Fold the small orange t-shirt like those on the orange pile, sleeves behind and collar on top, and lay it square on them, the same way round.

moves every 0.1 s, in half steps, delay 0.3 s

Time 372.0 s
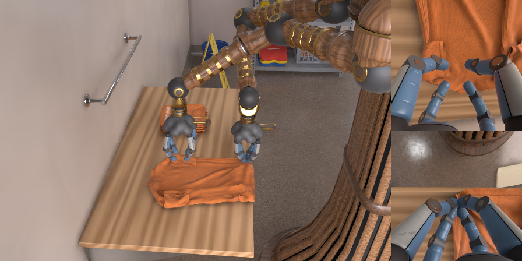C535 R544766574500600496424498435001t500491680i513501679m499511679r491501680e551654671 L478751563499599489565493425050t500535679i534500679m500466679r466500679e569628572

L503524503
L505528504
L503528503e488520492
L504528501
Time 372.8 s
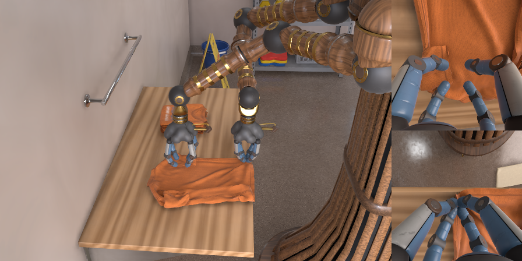C535 R544766574500600496424498435001t500491680i513501679m499511679r491501680e551654671 L478762565499599489565492425050t500535679i534500679m500466679r466500679e568635571

L504514501
L502506501
hold
hold
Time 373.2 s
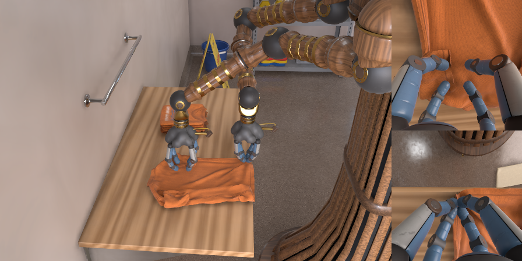C535 R544766574500600496424498435001t500491680i513501679m499511679r491501680e551654671 L479767566499599489565492425049t500535679i534500678m500466679r466500679e567639570

Lm501499500
hold
L503502499i501499501m501498500
hold
hold
Li502499501m501498501
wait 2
Li503499501
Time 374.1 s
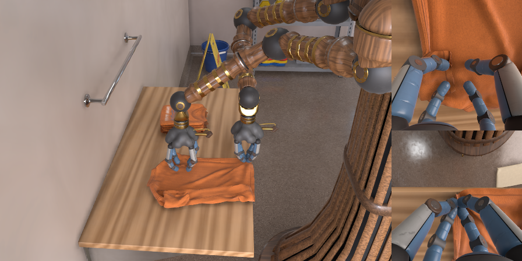C535 R544766574500600496424498435001t500491680i513501679m499511679r491501680e551654671 L479767566499599489565493424050t500535679i534500679m500466679r466500679e567640569

Lm500498502
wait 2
Lt500495500i496499501m500504500r505500500
Lm500505500
L503502499t500495500i495500500m500505500r505500500
Lt500495500i494500500m500505500r505500500
Lt500495500m500505500r505500500
Lt500495500i495499500m501505500r506500500
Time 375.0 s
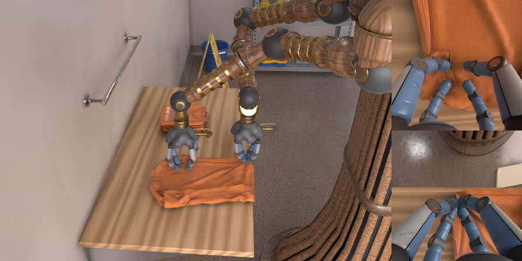C535 R544766574500600496424498435001t500491680i513501679m499511679r491501680e551654671 L479767566499599490565493424040t500530679i530500679m500470679r470500679e567639570

Lt500495500i495499500m501505500r506500500
Lt500495500i495499500m501505500r506500500
Lt500495500i495499500m500505500r506500500
Lt500495500i495499500m500505500r506500499
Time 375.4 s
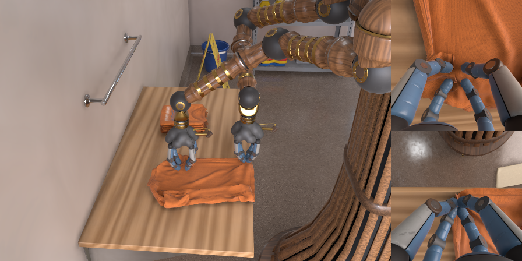C535 R544766574500600496424498435001t500491680i513501679m499511679r491501680e551654671 L479767566499599490565493424026t500523679i523501679m500477679r477500679e567640570

Lt500495500i495499500m500505500r506500499
Lt500495500i494499500m500506500r506500500
Lt500495500i494499500m501506500r505500500
Lt500495499i494499499m501506499r506500499
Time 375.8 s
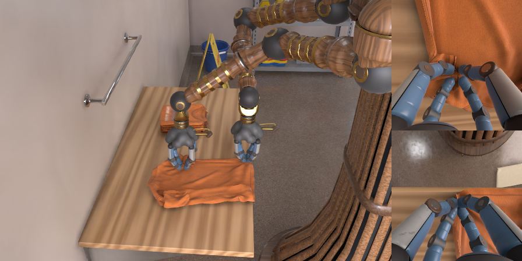C535 R544766574500600496424498435001t500491680i513501679m499511679r491501680e551654671 L479767567499599489565493424016t500517679i519501679m499481679r483500679e567640570

Lt500495500i493499499m501507499r507500499
Lt500495500i493499499m500505499r507500499
Lt500495500i497499499m500502499r508500500
Lt500493499m500502498r510500500
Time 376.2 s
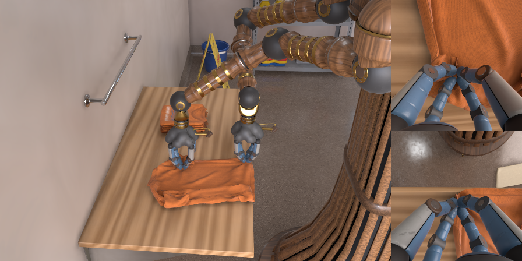C535 R544766574500600496424498435001t500491680i513501679m499511679r491501680e551654671 L479767567499599489565493424007t500511679i515501680m500485680r487500680e567639570

L501502496t500492500r510500498
Lt500490497i489499495m500511495r514500493
Lt500483488i474499485m500525486r530501483
Lt500475481i463499475m500536476r543502473
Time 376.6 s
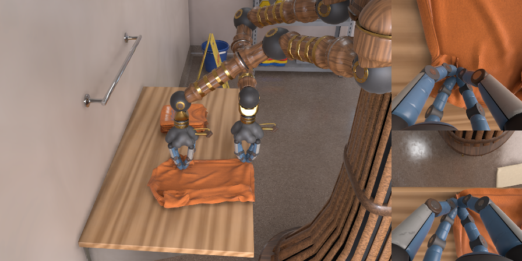C535 R544766574500600496424498435001t500491680i513501679m499511679r491501680e551654671 L479767566499599489565493424004t500508682i515501681m500485680r489499684e567639570

Lt500473479i461498471m500538472r546502468
Lt500473480i461497472r546502468
L503502499m500537473
hold
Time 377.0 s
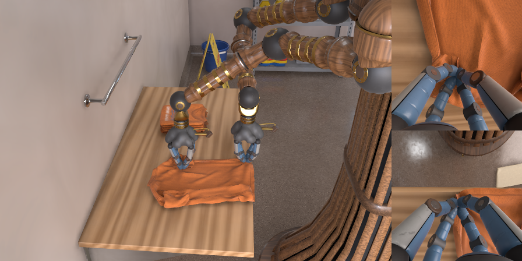C535 R544766574500600496424498435001t500491680i513501679m499511679r491501680e551654671 L478767566499599489565493424000t500507680i513503680m500488679r491498683e567640570

L504502499
Lt500472481m500536473
L502502501
L502502501
hold
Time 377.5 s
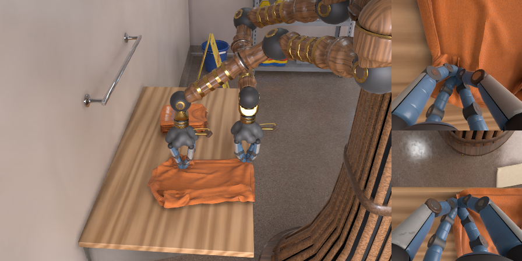C535 R544766574500600496424498435001t500491680i513501679m499511679r491501680e551654671 L479767567499599489565493424000t500508680i512503680m500489679r491499683e568640570

hold
L504502501
hold
L502502501
L502502501
hold
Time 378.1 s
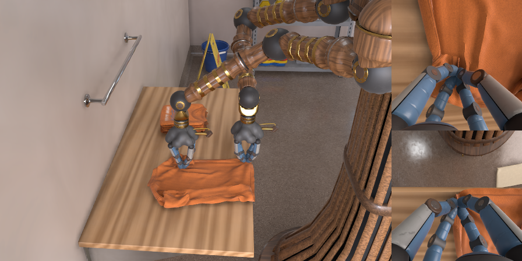C535 R544766574500600496424498435001t500491680i513501679m499511679r491501680e551654671 L479767567499599489565493424000t500508680i512503680m500489679r491499683e568640570

L502504501
hold
L502502501
hold
L503502499
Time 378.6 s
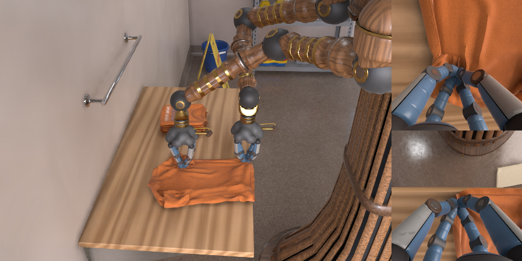C535 R544766574500600496424498435001t500491680i513501679m499511679r491501680e551654671 L479767568499599489565493424000t500508680i512504680m500489679r491499683e568640569

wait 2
R501496496 L503498499
R501492496 L503494497
R501486496502500501500 L502486494503500499500
R502482494 L500480494
R502480492503500499500 L500476492
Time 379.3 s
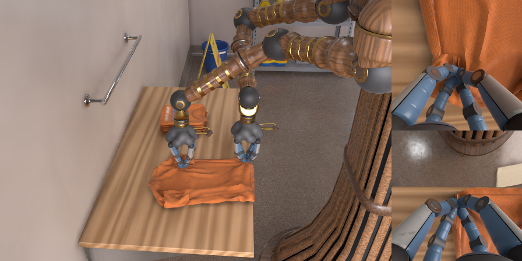C535 R544765573500600496424498435001t500491680i513501679m499511679r491501680e551654671 L479766568499599489565493424000t500508680i512503680m500489679r491499683e568640570

R501480490 L502476492502500501500
R500480487502500501500 L500476492504500499500
R502482488 L501478490
R500482487 L500478487
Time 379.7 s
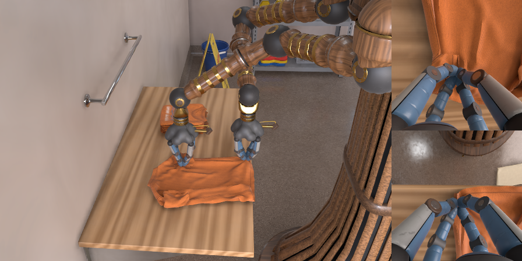C535 R544761572500600498424499435001t500491680i513501679m499511679r491501680e549652670 L479762567499600491565494424000t500508680i512503680m500489679r491499683e568636571

R498482487502500501500 L500478487502500501500e494482500
R500482485 L502478488
R501482484 L502478488503500499500
R499482483503500499500 L502478488
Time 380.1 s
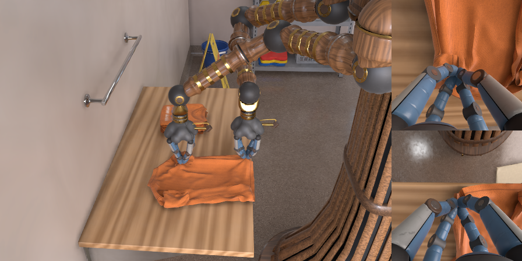C535 R543757570500600499424499435001t500491680i513501679m499511679r491501680e547652668 L478758565499600493565495424000t500508680i512503680m500489679r491499683e568632571

R498484485 L500480485502500501500
R500490487 L500486487
R501492490 L500490492
R502494492 L501494496
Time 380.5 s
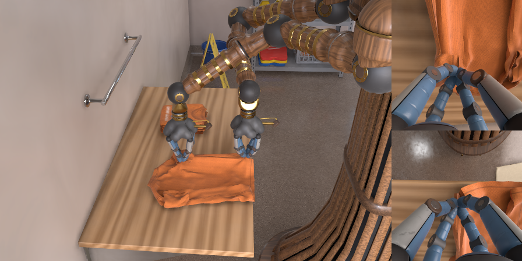C535 R543754567500600500424500435001t500491680i513501679m499511679r491501680e544652665 L478753562500600494565496424000t500508680i512503680m500489679r491499683e568628572

hold
hold
hold
hold
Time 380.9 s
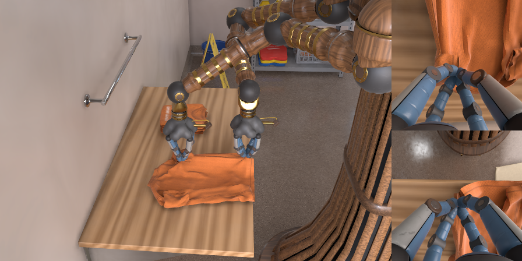C535 R543753566500600500424500435001t500491680i513501679m499511679r491501680e543652664 L478752562500600495565496424000t500508680i512503680m500489679r491499683e568627572

R502498494 L502496494502500501500
R501498490 L502492488
R498496485502500501500 L502490482503500499500
R500496481 L500488479504500499500
R500496479502500501500e479500479 L499488477e483484493
R500496481504498501500e479500479 L501488477504500499500e483486495
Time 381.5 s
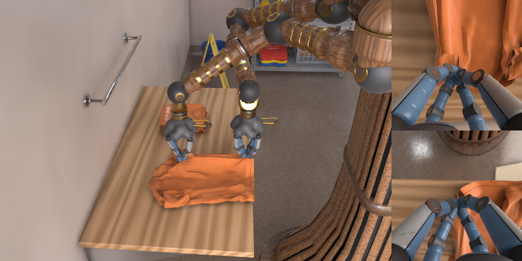C535 R543753565500600500424500435001t500491680i513501679m499511679r491501680e541653663 L478751560500600495565497424000t500508680i512503680m500489679r491499683e567626572

R498494480e483502480 L500486479e487490496
R500494479503500499500 L500486479503498499500
R501496484 L501488484
R502498488 L500492487502500501500
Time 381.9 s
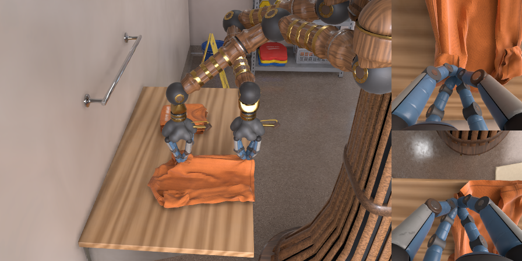C535 R542752561500600502424501435001t500491680i513501679m499511679r491501680e537653658 L478749556500600499565499424000t500508680i512503680m500489679r491499683e565622571

L500494492
R501498496
hold
hold
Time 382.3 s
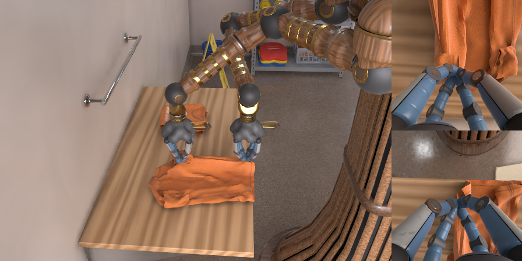C535 R542751558501600503424503435001t500491680i513501679m499511679r491501680e536654655 L477747553500600500565500424000t500508680i512503680m500489679r491499683e564621571

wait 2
R502500494502500501500 L502500492
R502502488 L502502488502500501500
R502504482502500501500 L499504483
R500506479504500499500 L498506480504500499500
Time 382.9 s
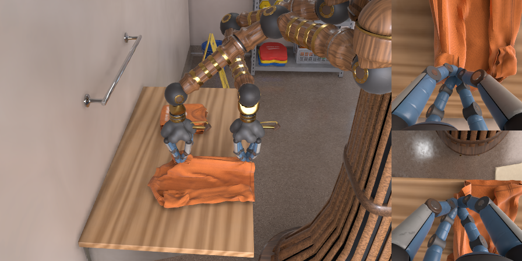C535 R542751558501600503424503435001t500491680i513501679m499511679r491501680e535654655 L478747553500600500565500424000t500508680i512503680m500489679r491499683e564621571

R501508477 L499510477504500499500
R501510475504500501500 L499510477504500499500
R501512477504500501500 L501512477504500501500
R500512479504500499500 L500512479504500501500e478502489
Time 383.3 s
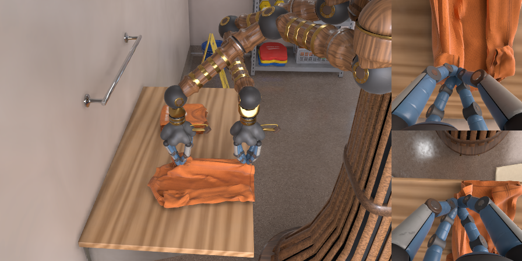C535 R542753554501600505424504435001t500491680i513501679m499511679r491501680e532657649 L477749550500600502565501424000t500508680i512503680m500489679r491499683e562621570

R501512484 L500514481504500499500
R500514485504500501500 L499514483504500499500
R500514487504500501500 L498518485504500499500
R502516488504500499500 L500518485
